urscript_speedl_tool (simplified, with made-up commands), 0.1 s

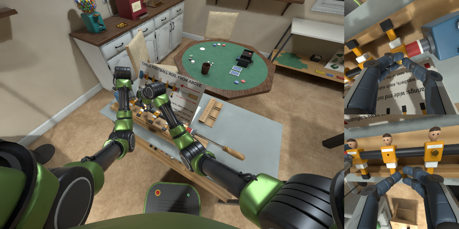R -171 616 478, -16 98 9, 84 18 -51, 1, tips 0 -9 145, 12 11 146, -12 8 146. L -279 633 582, 4 100 -7, -49 8 87, 0, tips 0 9 145, 12 -5 145, -12 -11 147. Base. Camera 1543, 0 82 57, 100 0 0

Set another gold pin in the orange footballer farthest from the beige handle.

right: speedl(in_tool([0.000, 0.000, 0.000, 0.00, 0.00, 0.00]), a=5)
right: rq_move(255)
right: set_thumb([0.000, 0.000, 0.000])
right: set_index([0.000, 0.000, 0.000])
right: set_middle([0.000, 0.000, 0.000])
left: speedl(in_tool([-0.001, 0.002, 0.021, 0.00, 0.00, 0.00]), a=5)
left: rq_move(255)
left: set_thumb([0.000, 0.000, 0.000])
left: set_index([0.000, 0.000, 0.000])
left: set_middle([0.000, 0.000, 0.000])
set_base([0.000, 0.000, 0.00])
